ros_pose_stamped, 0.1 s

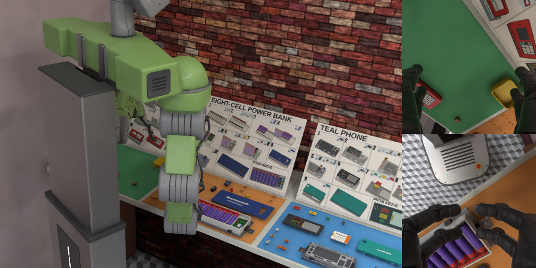R 257 27 41, -10 2 -99, 24 97 0, 18, tips 18 -17 130, 18 17 131, -18 17 130, -18 -17 131. L 338 456 111, 0 0 -100, 92 -39 0, 126, tips 18 74 147, 18 -74 147, -18 -74 147, -18 74 147. Base. Camera -628 -1095 1029, 58 68 -45, 77 -64 4
right_pose: {position: {x: 0.2571, y: 0.0265, z: 0.0412}, orientation: {x: -0.120, y: -0.991, z: -0.005, w: 0.053}}
right_gripper: {position: 0.0182}
right_thumb: {thumb_x: 0.0185, thumb_y: -0.0171, thumb_z: 0.1302}
right_index: {index_x: 0.0184, index_y: 0.0171, index_z: 0.1305}
right_middle: {middle_x: -0.0184, middle_y: 0.0170, middle_z: 0.1304}
right_ring: {ring_x: -0.0184, ring_y: -0.0172, ring_z: 0.1305}
left_pose: {position: {x: 0.3377, y: 0.4559, z: 0.1109}, orientation: {x: 0.833, y: 0.553, z: -0.002, w: 0.000}}
left_gripper: {position: 0.1261}
left_thumb: {thumb_x: 0.0184, thumb_y: 0.0740, thumb_z: 0.1466}
left_index: {index_x: 0.0184, index_y: -0.0741, index_z: 0.1465}
left_middle: {middle_x: -0.0184, middle_y: -0.0741, middle_z: 0.1465}
left_ring: {ring_x: -0.0184, ring_y: 0.0741, ring_z: 0.1465}
base: {forward: 0.0000, left: 0.0000, turn_left: 0.000}

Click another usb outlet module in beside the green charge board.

right_pose: {position: {x: 0.2454, y: 0.0459, z: 0.0338}, orientation: {x: -0.150, y: -0.986, z: -0.012, w: 0.070}}
right_gripper: {position: 0.0181}
right_thumb: {thumb_x: 0.0185, thumb_y: -0.0170, thumb_z: 0.1300}
right_index: {index_x: 0.0184, index_y: 0.0168, index_z: 0.1311}
right_middle: {middle_x: -0.0184, middle_y: 0.0176, middle_z: 0.1301}
right_ring: {ring_x: -0.0184, ring_y: -0.0169, ring_z: 0.1304}
left_pose: {position: {x: 0.3379, y: 0.4560, z: 0.1106}, orientation: {x: 0.833, y: 0.553, z: -0.003, w: 0.001}}
base: {forward: 0.0001, left: 0.0000, turn_left: 0.000}
